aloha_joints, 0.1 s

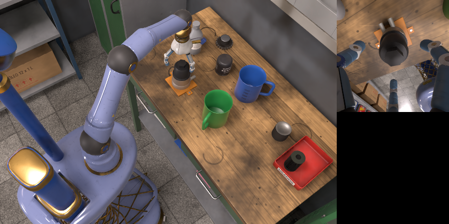R joints -1 30 1 79 -1 70 163, 584 10 1052, 3 -1 -100, -95 -31 -2, 112, tips 0 -64 147, 57 30 147, -54 34 147. Torso joints 536. Base. Camera -143 -529 2178, 38 32 -87, 64 -77 0
[-0.015, 0.520, 0.011, 1.371, -0.014, 1.224, 2.851, 0.79, 0.000, -0.064, 0.147, 0.057, 0.030, 0.147, -0.054, 0.034, 0.147, 0.536, 0.000, 0.000, 0.000]

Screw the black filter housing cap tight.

[-0.015, 0.407, 0.015, 1.475, -0.026, 1.132, 2.806, 1.00, 0.000, -0.079, 0.147, 0.070, 0.040, 0.147, -0.070, 0.040, 0.147, 0.536, 0.000, 0.000, 0.000]
